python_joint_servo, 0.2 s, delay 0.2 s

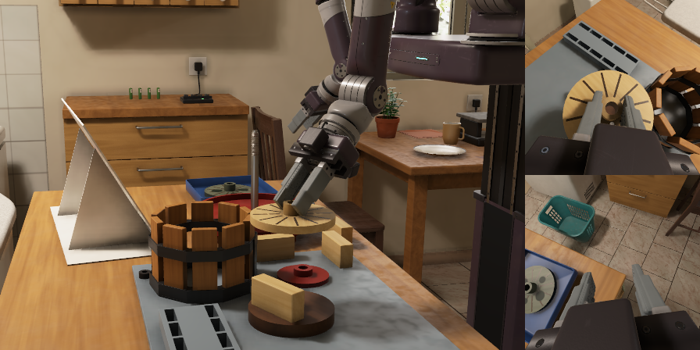R joints 55 34 68 99 0 -64 -1, 248 -457 163, 40 -56 -72, -82 -58 0, 54. L joints 20 38 56 78 11 -40 -2, 504 379 183, 63 36 -69, 50 -87 -1, 29. Torso joints 961. Base. Camera 782 1371 465, -22 -95 -23, -97 22 1
right.servo_j([0.966, 0.588, 1.181, 1.736, -0.006, -1.125, -0.009])
right.gripper.move(0.054)
left.servo_j([0.349, 0.665, 0.986, 1.367, 0.200, -0.690, -0.041])
left.gripper.move(0.029)
torso.move(0.961)
base.move(0.000, 0.000, 0.000)

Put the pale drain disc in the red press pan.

right.servo_j([0.967, 0.588, 1.181, 1.736, -0.007, -1.124, -0.009])
left.servo_j([0.113, 0.481, 1.041, 1.552, 0.273, -0.745, -0.021])
left.gripper.move(0.000)
